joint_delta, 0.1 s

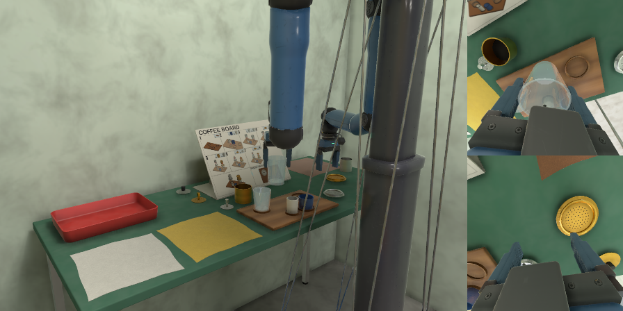R joints 24 -7 97 1 -91 -17, 367 -337 83, 0 1 -100, -11 -99 -1, 88. L joints -40 -1 105 -1 -104 5, 346 -8 159, 0 1 -100, -58 -82 -1, 77. Torso joints 842. Base. Camera -635 949 552, 77 -59 -26, -61 -79 -1

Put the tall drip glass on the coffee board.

R559535447493517464500 L436514472504515531494 B500500500
